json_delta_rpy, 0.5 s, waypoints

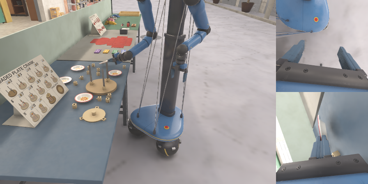R 258 -423 76, 17 -91 -38, -7 37 -92, 3. L 115 216 62, 0 0 -100, 0 100 0, 94. Base. Camera 1274 859 681, -64 -58 -50, -68 73 1

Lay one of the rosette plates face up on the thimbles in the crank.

{"right": {"position": {"x": 79.8, "y": 85.0, "z": 104.4}, "rotation": {"roll": -1.4, "pitch": -2.6, "yaw": 16.5}, "grip": 0.00}, "left": {"position": {"x": -0.1, "y": 0.1, "z": 0.0}}}
